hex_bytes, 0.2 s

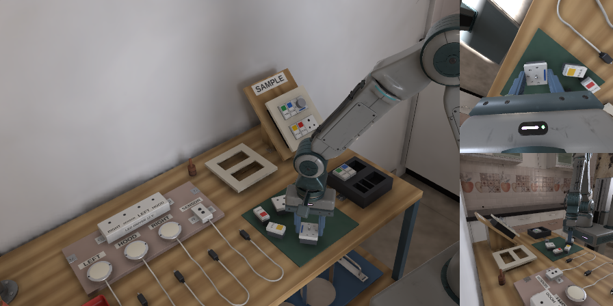R 119 838 760, -1 100 0, -97 -1 25, 44. Base. Camera 886, -6 61 79, 100 9 0

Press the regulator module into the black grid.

7A67DF65A8058016D4B3E800800800
